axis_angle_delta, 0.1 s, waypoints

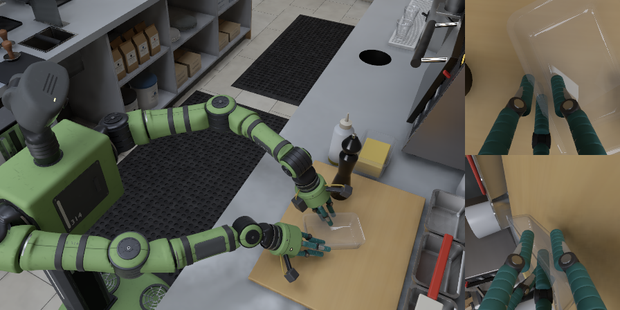R 697 240 41, 72 51 -47, -14 -56 -82, 22. L 678 348 39, 46 15 -88, 51 -85 13, 22. Camera 790 -414 966, -35 64 -69, 88 48 -1

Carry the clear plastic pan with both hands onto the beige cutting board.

right position: 0.0 0.0 -0.1; rotation: 0.28 0.86 -0.42 0.2
left position: 0.2 0.0 -0.2; rotation: 0.79 0.37 0.50 0.4
